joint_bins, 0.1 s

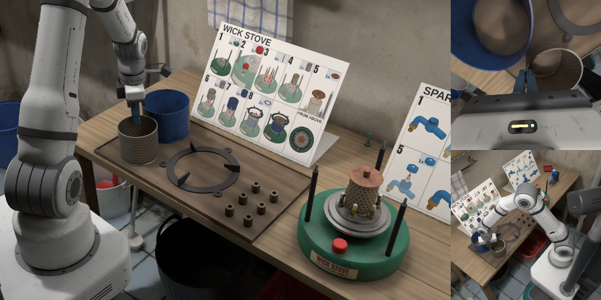R joints -29 29 115 1 36 64, 478 233 93, 1 1 -100, -58 -82 -1, 4. Torso joints 487. Base. Camera -295 -703 884, 63 50 -60, 64 -76 4

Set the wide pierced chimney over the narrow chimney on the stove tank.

128 128 128 128 128 128 0 128 128 128 128
